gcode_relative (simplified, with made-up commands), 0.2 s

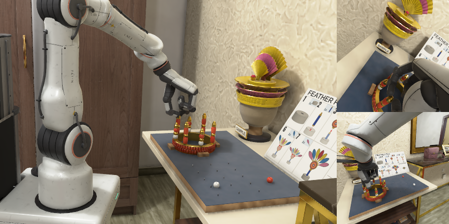R 361 402 124, 0 1 -100, 97 25 0, 0, tips 14 55 155, 36 75 158, 9 64 99, -14 59 88, -31 58 79. Camera 378 -963 527, -4 96 -27, 100 6 6

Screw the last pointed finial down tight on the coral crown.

G91 G1 X0.2 Y-0.4 Z-0.3
M100 (index) -1.4 0.9 -0.4
